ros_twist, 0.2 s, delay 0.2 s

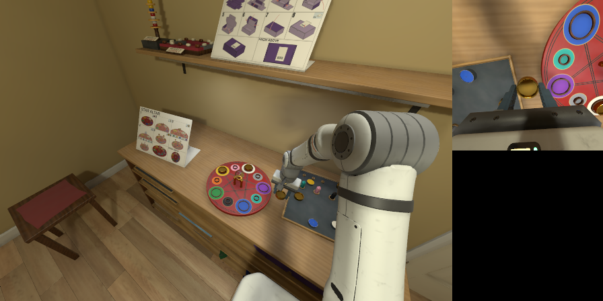R 509 222 89, 1 0 -100, 0 100 0, 45. Base. Camera -6 197 743, 63 42 -65, 55 -83 0

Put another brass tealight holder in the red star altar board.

twist: {linear: {x: -0.096, y: 0.221, z: -0.009}, angular: {x: 0.01, y: 0.02, z: -0.01}}
gripper: {position: 0.036}
cmd_vel: {linear: {x: 0.000, y: 0.000}, angular: {z: 0.00}}
